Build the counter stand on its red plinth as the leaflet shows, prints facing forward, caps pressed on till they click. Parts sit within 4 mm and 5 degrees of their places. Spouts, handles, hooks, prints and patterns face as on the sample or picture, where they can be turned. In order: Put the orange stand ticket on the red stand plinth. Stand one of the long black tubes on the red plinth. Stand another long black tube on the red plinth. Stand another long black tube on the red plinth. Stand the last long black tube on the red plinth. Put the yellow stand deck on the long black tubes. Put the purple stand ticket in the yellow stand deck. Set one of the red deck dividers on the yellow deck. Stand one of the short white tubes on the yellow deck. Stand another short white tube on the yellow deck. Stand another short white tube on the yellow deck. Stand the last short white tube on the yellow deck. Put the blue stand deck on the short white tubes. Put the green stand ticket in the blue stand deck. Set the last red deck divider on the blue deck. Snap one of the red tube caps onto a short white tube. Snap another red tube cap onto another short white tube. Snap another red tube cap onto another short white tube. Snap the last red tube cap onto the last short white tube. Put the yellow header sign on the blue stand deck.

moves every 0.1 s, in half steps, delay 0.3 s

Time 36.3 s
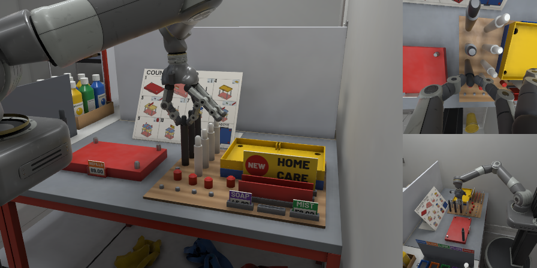C519 R482578522507600498594493468014t500480676i530621660m500518679r470624657e492488429

R497466501i500492506r500492506
R490454505i500494504m500479491r500492505
R475450511i500494504r500492505e487476508
R449454525i500495503r500492505e481482525
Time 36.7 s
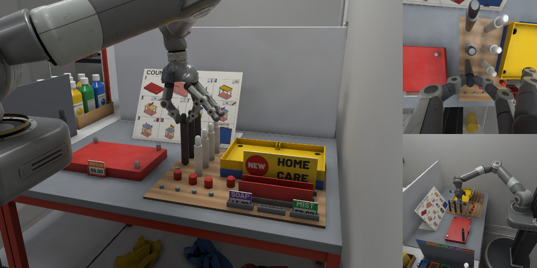C519 R482575523507600498594493468012t500481675i530613667m500516678r470615664e492485429

R427462537i500495503r500493504e473482542
R416472544i500495503r500493504e470488551
R412478542i500495502r500494504e469494555
R413484540e467498554
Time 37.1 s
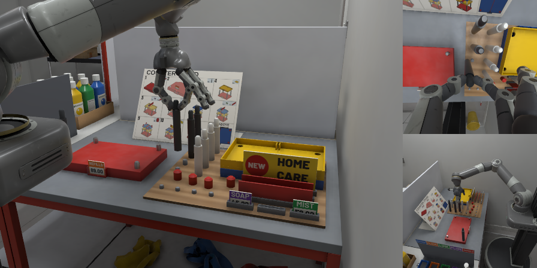C519 R472565528507600498594493468012t500481675i530606671m500516678r470606670e487481434

R410486542i500496502r500494503e463498555
R409488539i500494503r500494503e461500554
R409490539e459502554
R410492537e456502555
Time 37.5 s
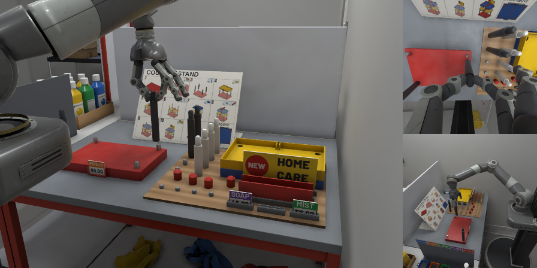C519 R452561537507600497594492468012t500481675i530601674m500516678r470599674e480480446

R410492537e453504554
R410492537502500501500e449504552
R410494537e445504551
R410494537e442508552
